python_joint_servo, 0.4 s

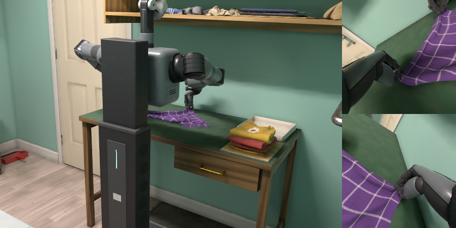R joints 73 15 -79 55 80 -38 -1, 678 107 38, 0 1 -100, 57 82 1, 0, tips 16 50 120, 24 55 124, 6 56 124, -13 51 121. L joints 46 92 -92 137 12 -63 114, 440 291 44, 0 1 -100, -91 -42 -1, 0, tips 16 -48 120, 24 -58 124, 6 -56 124, -13 -52 121. Torso joints 657. Base. Camera -1215 -900 637, 82 49 -29, 52 -85 3
right.servo_j([1.273, 0.256, -1.385, 0.953, 1.402, -0.657, -0.021])
right.gripper.move(0.000)
right.move_thumb(0.016, 0.050, 0.120)
right.move_index(0.024, 0.055, 0.124)
right.move_middle(0.006, 0.056, 0.124)
right.move_ring(-0.013, 0.051, 0.121)
left.servo_j([0.807, 1.606, -1.604, 2.396, 0.215, -1.108, 1.994])
left.gripper.move(0.000)
left.move_thumb(0.016, -0.048, 0.120)
left.move_index(0.024, -0.058, 0.124)
left.move_middle(0.006, -0.056, 0.124)
left.move_ring(-0.013, -0.052, 0.121)
torso.move(0.657)
base.move(0.000, 0.000, 0.000)

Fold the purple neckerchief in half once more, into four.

right.servo_j([1.301, 0.345, -1.419, 1.103, 1.340, -0.665, 0.134])
right.move_thumb(0.021, 0.068, 0.110)
right.move_index(0.023, 0.041, 0.117)
right.move_middle(0.006, 0.047, 0.120)
left.servo_j([0.825, 1.630, -1.590, 2.424, 0.250, -1.116, 1.975])
left.move_thumb(0.021, -0.066, 0.111)
left.move_index(0.023, -0.042, 0.117)
left.move_middle(0.006, -0.048, 0.121)
left.move_ring(-0.013, -0.053, 0.121)
